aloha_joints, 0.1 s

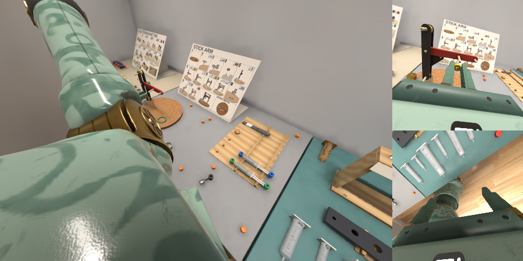R joints 126 58 -76 134 -106 131 -146, 346 -222 254, 0 0 -100, 0 -100 0, 110. L joints 35 121 -128 111 -40 -129 55, 158 642 151, 94 35 0, 35 -94 0, 15. Torso joints 203. Base. Head 66 46. Camera 161 74 457, 28 64 -72, 91 -41 0
[0.603, 2.105, -2.231, 1.938, -0.697, -2.250, 0.966, 0.14, 2.206, 1.014, -1.322, 2.347, -1.844, 2.290, -2.546, 1.00, 0.203, 0.000, 0.000, 0.000, 1.151, 0.800]

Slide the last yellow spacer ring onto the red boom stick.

[0.599, 2.133, -2.200, 2.050, -0.618, -2.217, 0.880, 0.09, 2.206, 1.014, -1.322, 2.347, -1.843, 2.290, -2.546, 1.00, 0.203, 0.000, 0.000, 0.000, 1.151, 0.800]
